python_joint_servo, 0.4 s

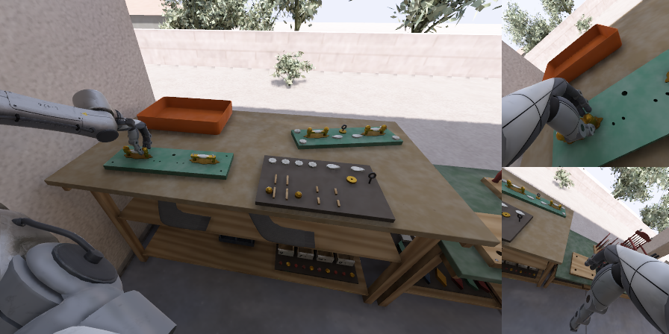R joints 15 136 -14 127 109 -36 36, 501 -450 255, 0 0 -100, 100 0 0, 104, tips 9 -10 133, 25 112 135, 7 113 135, -11 113 131. L joints 23 117 -56 107 74 -24 53, 481 712 63, 0 0 -100, -91 -42 0, 23, tips 15 -31 135, 25 -70 135, 7 -70 135, -11 -43 71. Torso joints 572. Base. Head 29 39. Camera 127 43 482, 68 38 -63, 49 -87 0
right.servo_j([0.270, 2.376, -0.239, 2.215, 1.908, -0.636, 0.621])
right.gripper.move(0.104)
right.move_thumb(0.009, -0.010, 0.133)
right.move_index(0.025, 0.112, 0.135)
right.move_middle(0.007, 0.113, 0.135)
right.move_ring(-0.011, 0.113, 0.131)
left.servo_j([0.397, 2.050, -0.975, 1.871, 1.297, -0.421, 0.922])
left.gripper.move(0.023)
left.move_thumb(0.015, -0.031, 0.135)
left.move_index(0.025, -0.070, 0.135)
left.move_middle(0.007, -0.070, 0.135)
left.move_ring(-0.011, -0.043, 0.071)
torso.move(0.572)
base.move(0.000, 0.000, 0.000)
head.move(0.513, 0.674)

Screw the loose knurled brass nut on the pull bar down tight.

left.servo_j([0.397, 2.050, -0.976, 1.870, 1.299, -0.419, 0.919])
left.gripper.move(0.013)
left.move_thumb(0.016, -0.037, 0.135)
left.move_index(0.025, -0.065, 0.135)
left.move_middle(0.007, -0.065, 0.135)
head.move(0.511, 0.675)
